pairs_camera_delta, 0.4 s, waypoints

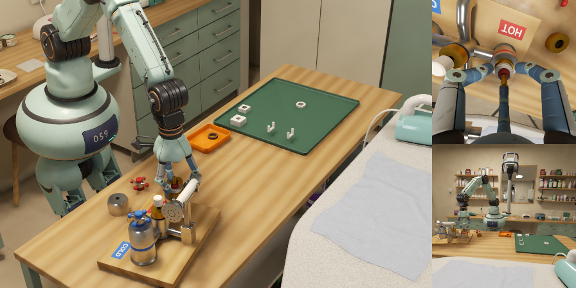R -105 101 1469, 3 84 54, 59 -45 67, 42, tips 0 -28 147, 25 15 147, -25 14 146. Base. Camera 996, -2 -84 -54

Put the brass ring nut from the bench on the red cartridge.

position x=-2 y=-28 z=-18 rotation rx=+0.0 ry=-0.4 rz=-0.3 grip=-1 thumb thumb_x=+0 thumb_y=+0 thumb_z=+0 index index_x=-1 index_y=+0 index_z=+0 middle middle_x=+0 middle_y=+0 middle_z=+0
